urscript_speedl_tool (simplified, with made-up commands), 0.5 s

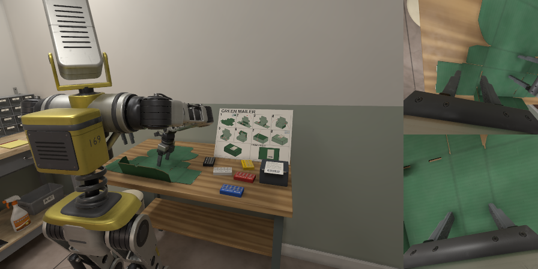R -244 502 1127, -30 95 12, 37 0 93, 80. L -446 402 1193, 16 98 -7, 91 -18 -38, 45. Base. Camera 519, -1 30 95, 100 5 0

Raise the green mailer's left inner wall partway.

right: speedl(in_tool([0.000, 0.000, 0.000, 0.00, 0.00, 0.00]), a=5)
right: rq_move(70)
left: speedl(in_tool([0.024, 0.014, 0.035, 0.15, 0.01, 0.00]), a=5)
left: rq_move(151)
set_base([0.000, 0.000, 0.000])
